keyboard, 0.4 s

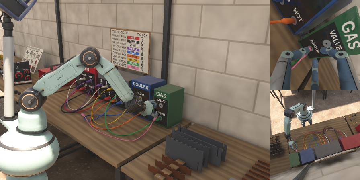R 125 646 1463, 52 46 72, 84 -41 -35, 35, tips 0 -26 146, 22 13 146, -22 13 146. Base. Camera 782, 0 33 94, 100 -1 0

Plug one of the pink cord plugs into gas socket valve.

> d4 f27 w2 i4 q3 l5
